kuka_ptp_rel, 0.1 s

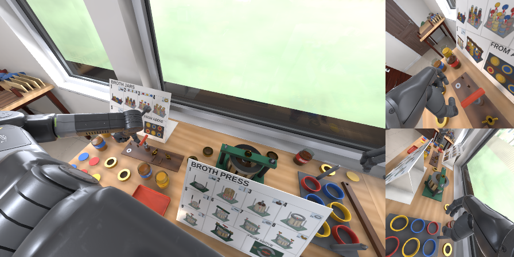R joints 103 65 -107 76 132 -74 -74, 472 -375 293, 0 0 -100, 21 98 0, 31, tips 15 23 124, 23 69 125, 7 70 125, -10 40 66, -21 39 59. L joints 14 83 -40 120 42 -94 133, 293 499 131, 2 0 -100, 4 -100 1, 21, tips 16 -21 106, 17 -72 108, 6 -44 74, -10 -40 66, -22 -39 60. Torso joints 375. Base. Head 27 48. Camera 61 36 686, 59 30 -75, 46 -89 0

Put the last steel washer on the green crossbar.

R: GRIP(30.7)
L: PTP_REL {A1 -0.48, A2 -1.31, A3 -0.14, A4 -4.33, A5 1.02, A6 0.48, A7 1.21}
L: GRIP(21.6)
